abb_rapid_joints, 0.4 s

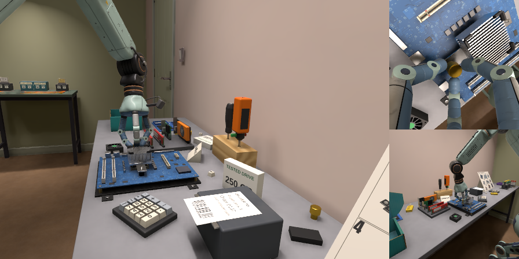R joints -37 26 106 -27 56 -152, 361 198 71, 0 -35 -94, -89 -42 16, 24, tips 0 -20 146, 18 10 146, -17 10 147. Torso joints 214. Base. Camera 293 -525 303, 33 91 -25, 94 -33 4
MoveAbsJ [-36.7,25.7,106.3,-27.1,56.2,-151.6], vmax, fine, tool0;
g_MoveTo 24.3;
Set_thumb [0.0,-20.1,146.5];
Set_index [17.6,9.8,146.4];
Set_middle [-17.4,10.5,146.8];
Set_torso [214.3];
Set_base [0.0,0.0,0.0];

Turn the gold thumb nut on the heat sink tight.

MoveAbsJ [-36.4,25.9,106.7,-27.3,55.2,-167.8], vmax, fine, tool0;
g_MoveTo 24.1;
Set_thumb [0.0,-19.9,146.5];
Set_index [17.8,9.1,146.2];
Set_middle [-17.2,10.5,146.8];
Set_base [0.1,0.0,0.0];
